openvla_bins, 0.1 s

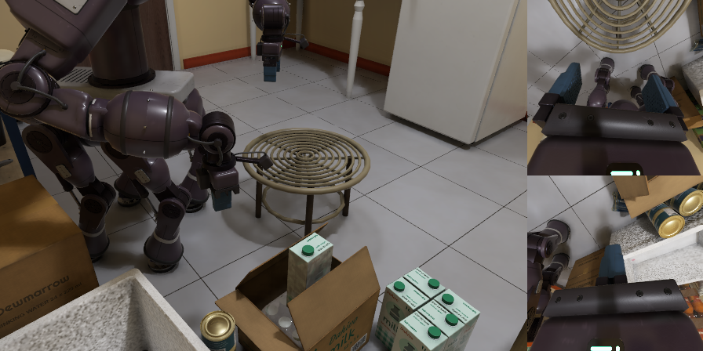R -92 62 885, 0 84 54, 40 49 -77, 0. L 28 -336 1303, 0 85 53, -15 53 -84, 94. Camera 997, 0 -84 -54

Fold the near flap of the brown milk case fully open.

143 135 123 128 119 122 0 127 119 144 128 128 128 255
